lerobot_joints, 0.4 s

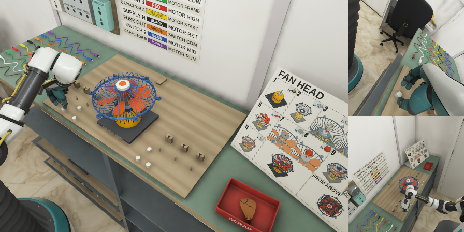R joints 13 17 102 55 -102 -64, 421 -216 53, 0 0 -100, 18 98 0, 24, tips 15 27 125, 23 67 126, 6 66 125, -10 40 66, -22 39 60. Torso joints 450. Base. Camera -34 -890 731, 62 29 -72, 44 -90 1
{"j1.pos": 13.2, "j2.pos": 17.5, "j3.pos": 102.2, "j4.pos": 55.1, "j5.pos": -101.6, "j6.pos": -63.7, "grip.pos": 25, "thumb_x.pos": 15.2, "thumb_y.pos": 27.2, "thumb_z.pos": 124.5, "index_x.pos": 23.4, "index_y.pos": 66.7, "index_z.pos": 125.7, "middle_x.pos": 6.3, "middle_y.pos": 66.4, "middle_z.pos": 125.4, "ring_x.pos": -9.7, "ring_y.pos": 40.4, "ring_z.pos": 65.9, "little_x.pos": -21.5, "little_y.pos": 38.8, "little_z.pos": 60.0, "t1.pos": 449.7, "forward.pos": 0.0, "left.pos": 0.0, "turn_left.pos": 0.0}

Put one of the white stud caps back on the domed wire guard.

{"j1.pos": 12.9, "j2.pos": 17.0, "j3.pos": 100.7, "j4.pos": 54.2, "j5.pos": -100.6, "j6.pos": -65.1, "grip.pos": 21, "thumb_x.pos": 15.2, "thumb_y.pos": 31.2, "thumb_z.pos": 124.0, "index_x.pos": 23.4, "index_y.pos": 63.7, "index_z.pos": 125.2, "middle_x.pos": 6.3, "middle_y.pos": 64.4, "middle_z.pos": 124.9, "ring_x.pos": -9.7, "ring_y.pos": 40.4, "ring_z.pos": 65.9, "little_x.pos": -21.1, "little_y.pos": 39.2, "little_z.pos": 59.4, "t1.pos": 449.7, "forward.pos": 0.0, "left.pos": 0.0, "turn_left.pos": 0.0}
